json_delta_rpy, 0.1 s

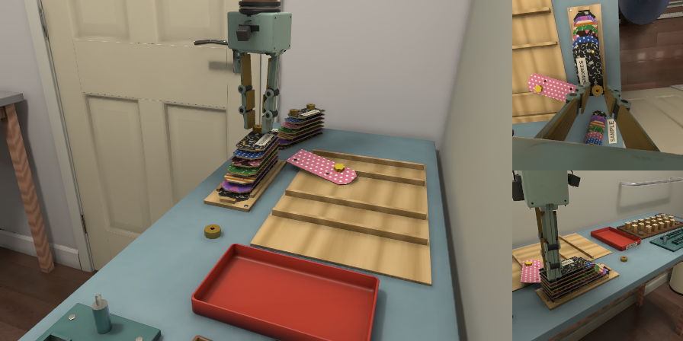R 496 632 1031, 0 0 -100, -97 24 0, 38. Camera 808 -215 1302, -32 86 -41, 94 35 1

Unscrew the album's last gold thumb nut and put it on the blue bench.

{"arm": {"position": {"x": -0.1, "y": 0.1, "z": -0.3}, "rotation": {"roll": 0.0, "pitch": 0.0, "yaw": -8.7}}}
